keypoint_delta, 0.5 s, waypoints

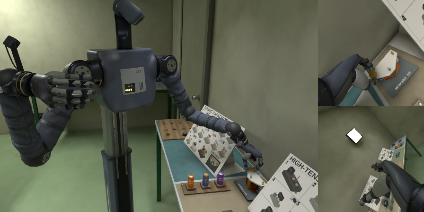R -176 109 518, 94 4 33, 33 1 -94, 96, tips 15 -12 123, 21 106 124, 4 106 125, -13 107 122, -28 104 102. L 456 627 906, -1 100 0, -98 -1 18, 21, tips 16 -29 124, 23 -65 125, 6 -64 124, -10 -42 56, -22 -42 51. Base. Camera 711, 0 32 95, 100 0 0

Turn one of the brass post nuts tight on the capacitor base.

R501500500500500500500500499 L501501501497499477504499520t499503500i499498500m500497500r500501500l500500500 B500500500
